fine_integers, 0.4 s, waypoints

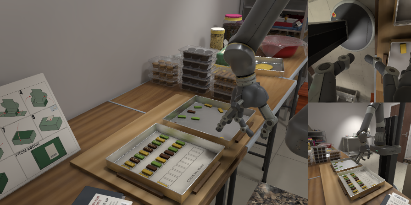R 279 57 99, -27 -12 -96, 96 -3 -27, 26, tips 0 -26 176, 30 125 157, 0 23 178, -30 124 157. Camera -60 897 608, 63 -65 -43, -72 -69 -1
27855,5749,9944,-21419,-21115,4250,2597,0,-2585,17596,3034,12464,15659,0,2342,17788,-3034,12442,15700

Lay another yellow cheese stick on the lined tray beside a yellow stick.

27482,4600,9339,-21545,-21017,4494,2575,0,-2600,17592,3034,12471,15651,0,2318,17782,-3034,12472,15674
